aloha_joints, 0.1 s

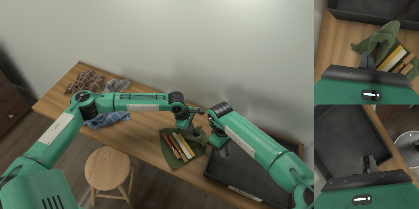R joints 117 35 -125 97 -76 93 -16, 585 -280 106, -15 -36 -92, -93 37 0, 18. L joints 82 10 -86 74 90 -64 -29, 666 -117 34, 8 -45 -89, -100 -1 -8, 2. Torso joints 575. Base. Camera 133 -191 927, 53 26 -80, 44 -90 0
[1.435, 0.177, -1.501, 1.296, 1.570, -1.125, -0.503, 0.02, 2.043, 0.608, -2.178, 1.685, -1.322, 1.615, -0.274, 0.16, 0.575, 0.000, 0.000, 0.000]

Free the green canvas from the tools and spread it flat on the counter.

[1.434, 0.182, -1.500, 1.301, 1.569, -1.125, -0.503, 0.00, 2.043, 0.608, -2.178, 1.685, -1.322, 1.615, -0.273, 0.07, 0.575, 0.000, 0.000, 0.000]
